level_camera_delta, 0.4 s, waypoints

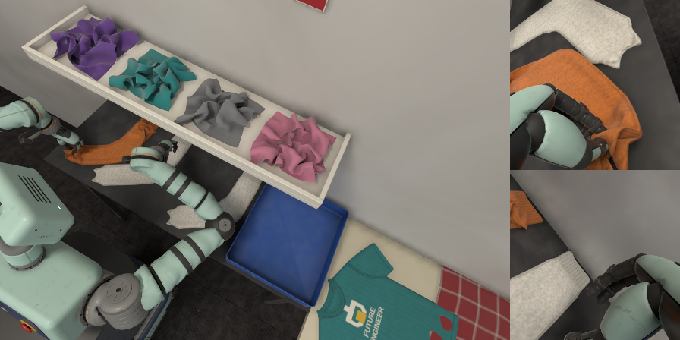R -208 875 482, 2 100 8, 30 -9 95, 43, tips 13 12 104, 18 67 105, 3 68 105. L -569 932 521, -31 95 -2, -95 -31 -6, 0, tips 12 -38 102, 18 -48 105, 3 -46 104. Base. Camera 1776, 10 89 45, 99 -12 0

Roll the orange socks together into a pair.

R550500461499500500501t500500500i500500500 L513499501499500517500t504477487i499521490m501509496 B500500500
